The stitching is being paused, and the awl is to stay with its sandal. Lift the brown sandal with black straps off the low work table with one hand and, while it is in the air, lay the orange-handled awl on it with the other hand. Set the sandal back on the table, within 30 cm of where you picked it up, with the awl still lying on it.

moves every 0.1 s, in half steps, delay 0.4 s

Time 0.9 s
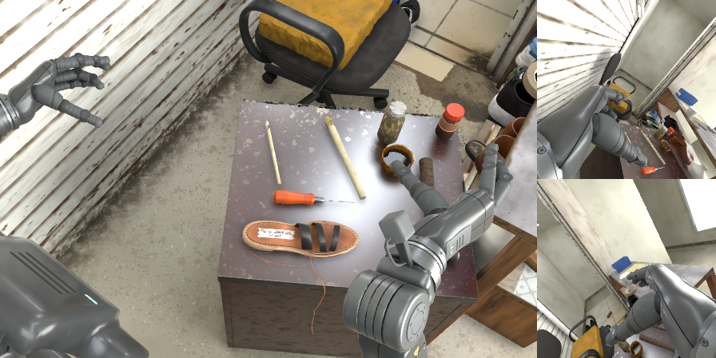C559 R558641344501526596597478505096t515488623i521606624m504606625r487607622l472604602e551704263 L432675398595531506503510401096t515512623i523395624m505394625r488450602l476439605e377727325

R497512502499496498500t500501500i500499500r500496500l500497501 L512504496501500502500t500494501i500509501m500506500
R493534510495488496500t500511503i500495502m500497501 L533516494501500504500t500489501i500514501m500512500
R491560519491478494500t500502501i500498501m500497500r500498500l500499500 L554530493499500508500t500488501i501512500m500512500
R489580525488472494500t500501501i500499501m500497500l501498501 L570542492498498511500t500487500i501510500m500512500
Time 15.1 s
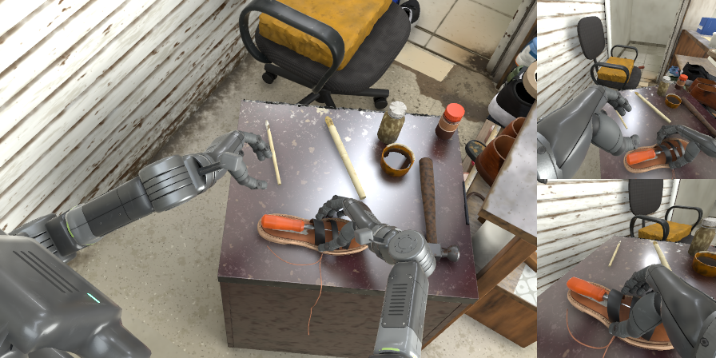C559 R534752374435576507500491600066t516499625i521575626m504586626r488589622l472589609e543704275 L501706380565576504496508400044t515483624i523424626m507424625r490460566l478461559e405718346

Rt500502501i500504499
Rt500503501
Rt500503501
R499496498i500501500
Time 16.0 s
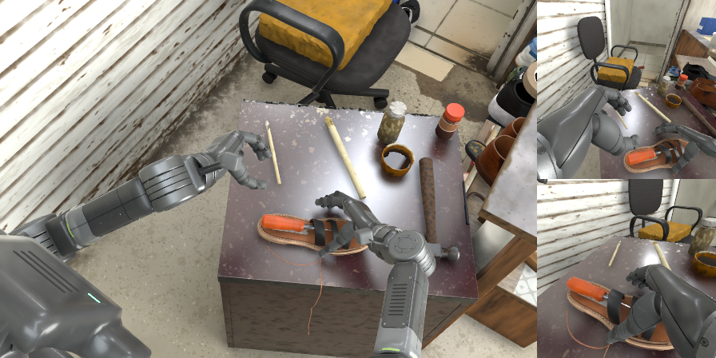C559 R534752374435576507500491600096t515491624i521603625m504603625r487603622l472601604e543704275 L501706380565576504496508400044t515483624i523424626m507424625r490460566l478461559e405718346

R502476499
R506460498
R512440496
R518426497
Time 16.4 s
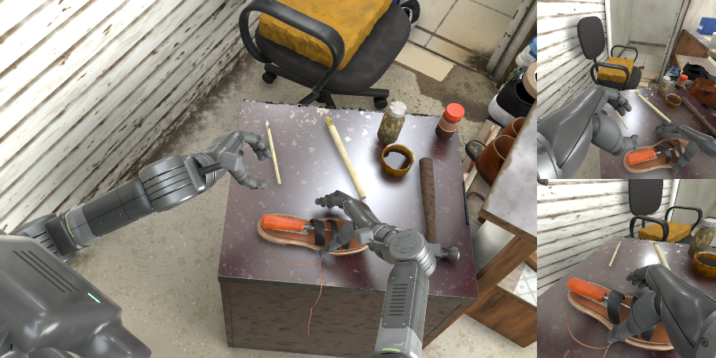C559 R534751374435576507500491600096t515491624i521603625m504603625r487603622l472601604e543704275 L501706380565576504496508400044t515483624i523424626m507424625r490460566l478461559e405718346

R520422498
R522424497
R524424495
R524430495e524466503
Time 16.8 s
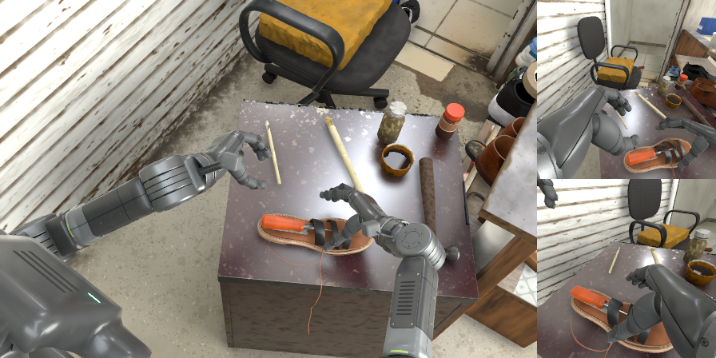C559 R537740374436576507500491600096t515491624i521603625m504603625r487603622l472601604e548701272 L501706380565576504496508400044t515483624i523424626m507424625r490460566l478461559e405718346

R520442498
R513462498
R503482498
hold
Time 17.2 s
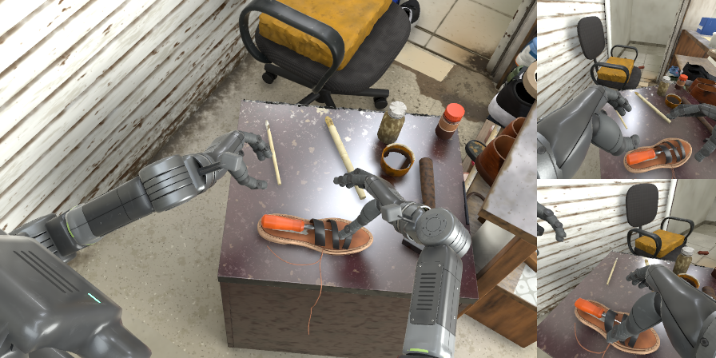C559 R542725374436576508500491600096t515491624i521603625m504603625r487603622l472601604e553695272 L501706380565576504496508400044t515483624i523424626m507424625r490460566l478461559e405718346

hold
R499498498
hold
hold
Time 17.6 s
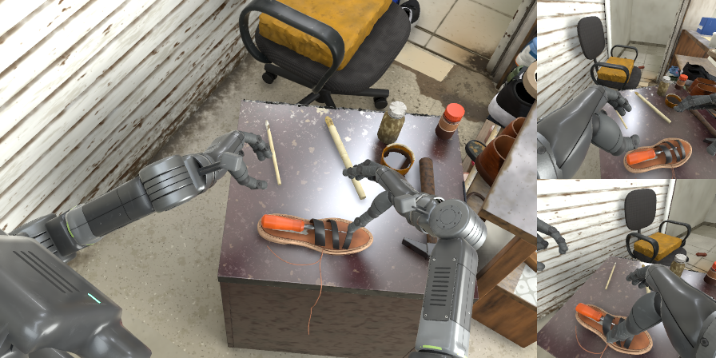C559 R544720373435576507500491600096t515491624i521603625m504603625r487603622l472601604e554692272 L501706380565576504496508400044t515483624i523424626m507424625r490460566l478461559e405718346

hold
hold
hold
hold
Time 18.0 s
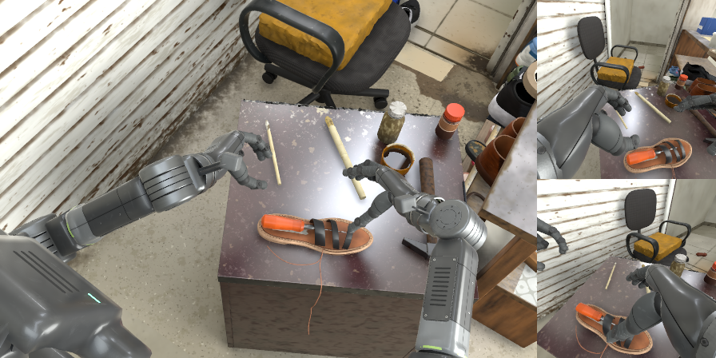C559 R544720373435576507500491600096t515491624i521603625m504603625r487603622l472601604e554692272 L501706380565576504496508400044t515483624i523424626m507424625r490460566l478461559e405718346

hold
hold
hold
hold
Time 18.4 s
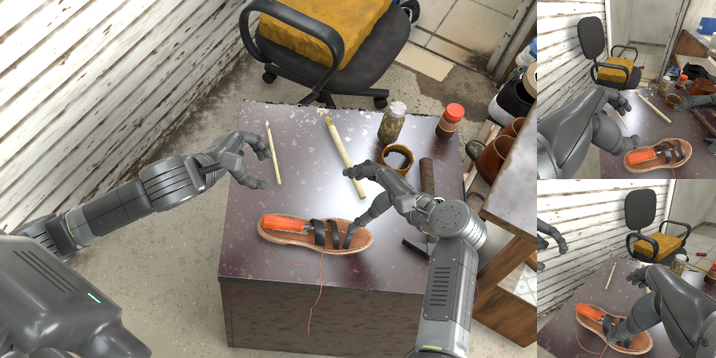C559 R544720373435576507500491600096t515491624i521603625m504603625r487603622l472601604e554692272 L501706380565576504496508400044t515483624i523424626m507424625r490460566l478461559e405718346

done
